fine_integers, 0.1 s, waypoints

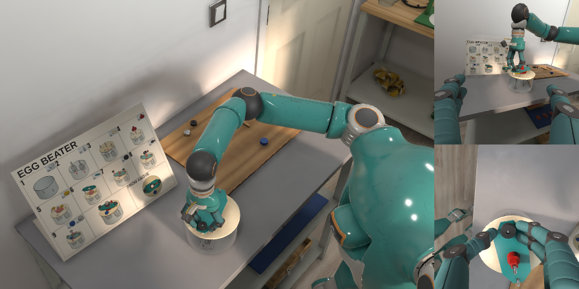R 516 -86 142, 0 1 -100, 81 -59 0, 29, tips 0 -23 145, 12 23 146, -12 23 146. L 454 196 197, 36 -93 -7, -93 -37 0, 126, tips 0 75 145, 12 -74 147, -12 -74 147. Base. Camera 574 609 1170, -9 -69 -72, -99 14 0
51607,-8644,14209,-27928,-14266,-34,2926,0,-2348,14525,1152,2278,14647,-1152,2298,14618,45356,19603,19718,15393,-10512,14373,12610,0,7515,14544,1151,-7409,14653,-1152,-7409,14653,0,0,0

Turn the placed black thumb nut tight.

51567,-8893,14226,-21511,-22813,-12,2948,0,-2372,14530,1152,2301,14613,-1151,2274,14616,45301,19592,19763,15405,-10510,14385,12610,0,7516,14544,1151,-7410,14652,-1151,-7410,14652,-5,-1,0
